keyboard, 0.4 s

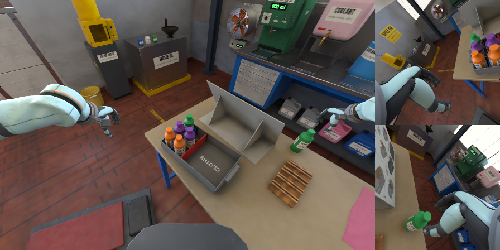R 569 438 413, -1 100 -1, 20 1 98, 46, tips 13 10 105, 18 69 105, 3 69 105. L -259 369 337, 0 100 0, 0 0 -100, 46, tips 12 -10 104, 17 -69 105, 3 -68 106. Base. Head 0 45. Camera 1502, 0 72 69, 100 0 0

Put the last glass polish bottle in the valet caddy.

R> d14 f28 w19 e1
